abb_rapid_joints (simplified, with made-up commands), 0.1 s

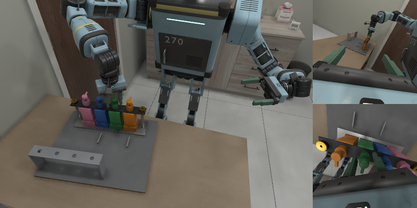R joints 126 39 -121 103 -80 68 20, 483 -213 962, 0 0 -100, 62 -79 0, 46. L joints -4 36 36 121 -54 77 -60, 331 323 1052, 38 -92 -7, -92 -39 8, 110. Torso joints 470. Base. Camera 1041 139 1560, -70 -20 -69, -30 95 3
T_ROB_R: MoveAbsJ [126.0,39.0,-121.0,102.7,-79.8,68.2,19.8], v10, fine, tool0;
T_ROB_R: g_MoveTo 45.7;
T_ROB_L: MoveAbsJ [-3.7,36.3,36.0,121.4,-54.2,76.8,-59.5], v10, fine, tool0;
T_ROB_L: g_MoveTo 110.0;
Set_torso [469.8];
Set_base [0.0,0.0,0.0];

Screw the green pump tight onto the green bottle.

T_ROB_R: MoveAbsJ [126.1,38.8,-121.1,103.1,-80.1,68.4,20.5], v20, fine, tool0;
T_ROB_R: g_MoveTo 21.7;
Set_base [-0.1,0.0,0.0];
